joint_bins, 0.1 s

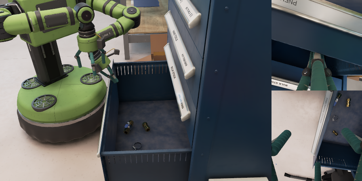R joints 101 24 -94 94 -80 90 -110, 473 -56 442, 0 0 -100, 0 100 0, 102. L joints 76 22 -105 121 46 -104 10, 418 99 286, 45 31 -84, -89 11 -44, 2. Torso joints 262. Camera 1231 -544 929, -59 57 -57, 71 70 -4

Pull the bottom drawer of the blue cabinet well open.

128 128 128 128 128 128 128 255 133 123 123 129 133 130 131 0 128
